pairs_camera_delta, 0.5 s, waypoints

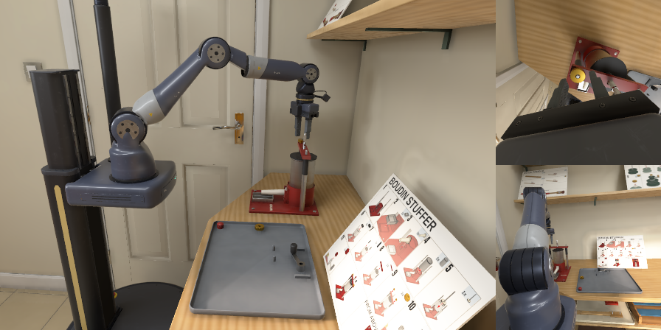R 206 -116 1213, -2 94 33, 50 30 -81, 43. Base. Camera 546, 2 -94 -33

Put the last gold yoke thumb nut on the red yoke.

position x=-65 y=-2 z=-59 rotation rx=-3.8 ry=-44.0 rz=-14.1 | base forward=+0 left=+0 turn_left=+0.0
